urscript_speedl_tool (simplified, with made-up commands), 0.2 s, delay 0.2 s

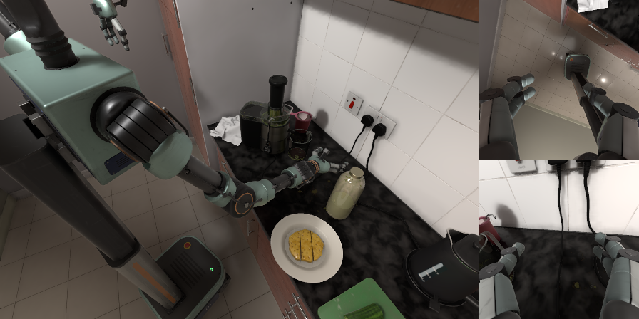R 374 743 691, 73 32 60, 62 5 -78, 110, tips 0 -64 146, 12 63 147, -12 63 147. L -460 309 899, 0 100 0, 75 0 -66, 76, tips 0 47 145, 12 -46 147, -12 -46 147. Camera 1770, -3 73 68, 100 4 0

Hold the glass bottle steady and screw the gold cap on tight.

right: speedl(in_tool([-0.068, -0.008, -0.049, -0.24, 0.20, 0.03]), a=5)
right: rq_move(32)
right: set_thumb([0.000, 0.000, 0.000])
right: set_index([0.000, 0.000, 0.000])
right: set_middle([0.000, 0.000, 0.000])
left: speedl(in_tool([0.000, 0.000, 0.000, 0.00, 0.00, 0.00]), a=5)
left: rq_move(100)
left: set_thumb([0.000, 0.000, 0.000])
left: set_index([0.000, 0.000, 0.000])
left: set_middle([0.000, 0.000, 0.000])
